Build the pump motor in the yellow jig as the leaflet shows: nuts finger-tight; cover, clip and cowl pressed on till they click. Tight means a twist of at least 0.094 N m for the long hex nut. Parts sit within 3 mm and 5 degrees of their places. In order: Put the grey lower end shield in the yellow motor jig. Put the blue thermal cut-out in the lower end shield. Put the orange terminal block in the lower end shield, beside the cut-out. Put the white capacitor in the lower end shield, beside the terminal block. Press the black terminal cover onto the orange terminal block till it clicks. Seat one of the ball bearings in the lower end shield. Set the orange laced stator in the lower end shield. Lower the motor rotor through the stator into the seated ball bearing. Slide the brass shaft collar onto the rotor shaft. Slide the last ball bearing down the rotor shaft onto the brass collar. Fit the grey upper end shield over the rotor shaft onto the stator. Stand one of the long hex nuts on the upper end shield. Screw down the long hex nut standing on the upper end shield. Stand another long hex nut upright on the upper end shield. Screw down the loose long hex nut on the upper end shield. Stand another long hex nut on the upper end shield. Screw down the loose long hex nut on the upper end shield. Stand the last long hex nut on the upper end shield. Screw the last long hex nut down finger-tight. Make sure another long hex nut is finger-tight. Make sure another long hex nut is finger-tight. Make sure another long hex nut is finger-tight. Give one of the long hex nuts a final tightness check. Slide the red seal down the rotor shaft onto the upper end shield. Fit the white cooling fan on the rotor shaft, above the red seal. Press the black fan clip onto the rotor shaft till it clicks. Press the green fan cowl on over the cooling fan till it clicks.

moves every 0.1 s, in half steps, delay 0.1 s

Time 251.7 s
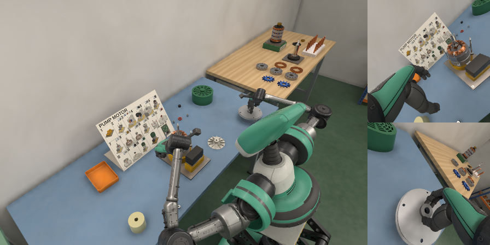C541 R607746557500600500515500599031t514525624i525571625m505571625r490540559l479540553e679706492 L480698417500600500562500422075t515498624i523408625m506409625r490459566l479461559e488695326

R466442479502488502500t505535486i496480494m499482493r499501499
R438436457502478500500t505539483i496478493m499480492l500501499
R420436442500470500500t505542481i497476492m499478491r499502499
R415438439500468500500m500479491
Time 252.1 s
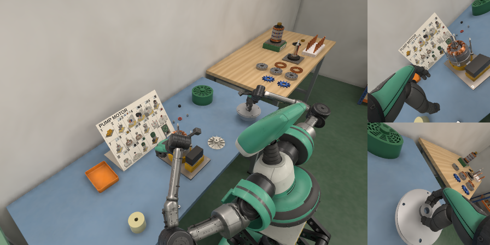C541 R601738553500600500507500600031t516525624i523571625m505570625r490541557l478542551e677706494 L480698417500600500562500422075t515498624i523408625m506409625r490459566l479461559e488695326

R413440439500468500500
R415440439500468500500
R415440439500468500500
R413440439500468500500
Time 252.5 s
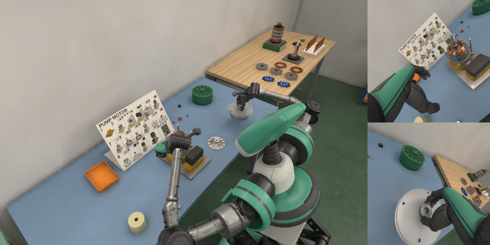C541 R583726541500600500485500599031t517524624i525571625m506569625r490543556l478542551e668704502 L480698417500600500562500422075t515498624i523408625m506409625r490459566l479461559e488695326

R413440439500468502500e431476537
R415440439498470502500e432470533
R415440439498470500500
R415440439500468500500
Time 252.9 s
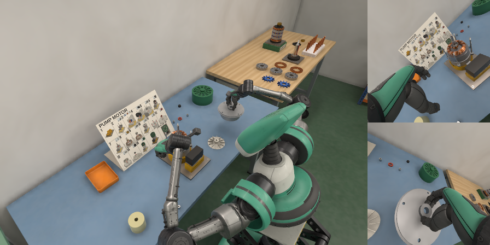C541 R565715528500600500463500593031t517524624i525571625m506569625r490543556l478542551e654700509 L480698417500600500562500422075t515498624i523408625m506409625r490459566l479461559e488695326

R413440439500468502500
R415440439500468502500t503542480i496476492
R415440439500468502500
R415440439500468502500e417464501
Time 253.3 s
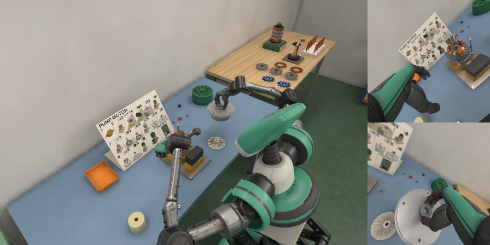C541 R548704516500600500443500582031t517524624i525571625m506569625r490543556l478542551e637693514 L480698417500600500562500422075t515498624i523408625m506409625r490459566l479461559e488695326

R415440439500468502500e418462491
R415438439500468502500e417458485
R415442439500470500500
R415440441500470502500
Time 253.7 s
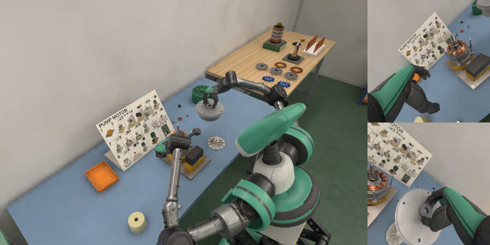C541 R530693503500600500426500567031t516525624i524571625m506570625r490543556l478542551e619686513 L480698417500600500562500422075t515498624i523408625m506409625r490459566l479461559e488695326

R417440438500468502500
R417440438500468502500
R415438439500468502500
R415440439500468502500
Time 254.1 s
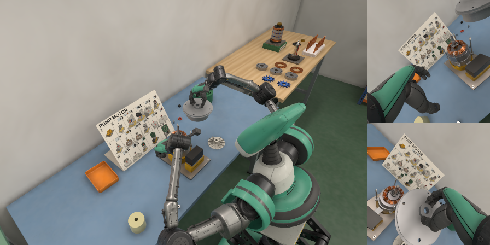C541 R512682491501600500413501549031t516525624i524571625m506570625r490543556l478542551e601678506 L480698417500600500562500422075t515498624i523408625m506409625r490459566l479461559e488695326

R415444439501468504500
R417456440501470504500t502542481
R431502450500476502500
R452554463500482502500
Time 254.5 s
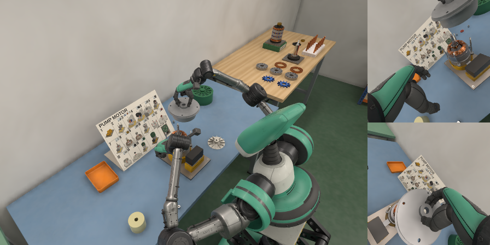C541 R494672479501600500404501528031t516525624i524571625m506570625r490543556l478542551e585672493 L480698417500600500562500422075t515498624i523408625m506409625r490459566l479461559e488695326

R475590486500490502500
R494592499
R505574503
R506550499
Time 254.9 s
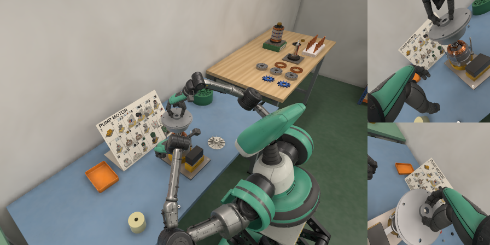C541 R487687474500600500402500520030t514525624i524571625m506570625r490543556l478542551e582679495 L479698417500600500562500422075t515498624i523408625m506409625r490459566l479461559e488695326

R504522497
hold
Rt506541481
hold
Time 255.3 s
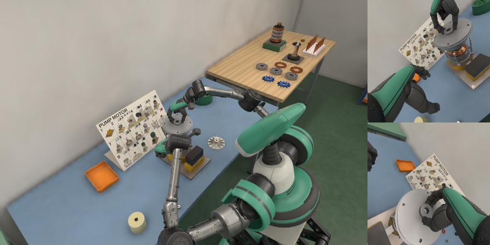C541 R488695474500600500402500520030t513525624i524571625m506570625r490543556l478542551e583683498 L480698417500600500562500422075t515498624i523408625m506409625r490459566l479461559e488695326

hold
hold
hold
R504492497
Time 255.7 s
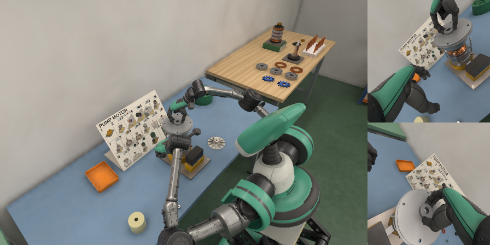C541 R488694474500600500402500520030t514525624i524571625m506570625r490543556l478542551e583683498 L480698417500600500562500422075t515498624i523408625m506409625r490459566l479461559e488695326

hold
hold
hold
hold
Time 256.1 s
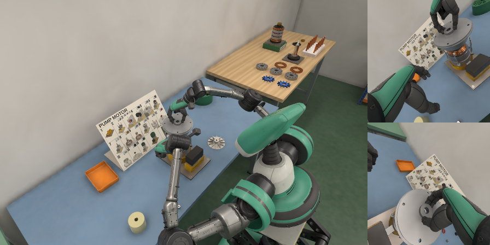C541 R488694474500600500402500520030t514525624i524571625m506570625r490543556l478542551e584683498 L480698417500600500562500422075t515498624i523408625m506409625r490459566l479461559e488695326

R502498500498496498500t507542481
R504502499498492498500
R504504499498494498500
R502504500
R502506500
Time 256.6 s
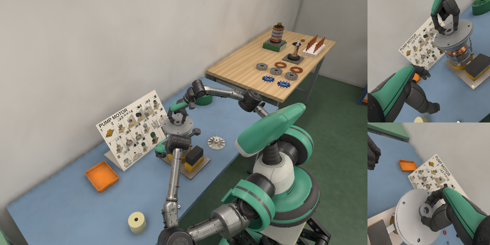C541 R488696474501600499401501516030t516525624i524571625m506569625r490543556l478542551e584684499 L480698417500600500562500422075t515498624i523408625m506409625r490459566l479461559e488695326

R502506500
R502506500
R502504498
R502506498
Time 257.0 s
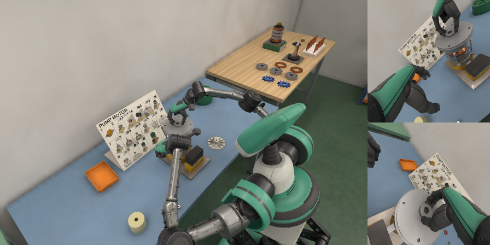C541 R488698474501600498401501516030t516525624i524571625m506569625r490543556l478542551e584685500 L480698417500600500562500422075t515498624i523408625m506409625r490459566l479461559e488695326

R502504498
R502504500
R502504500
R502506498
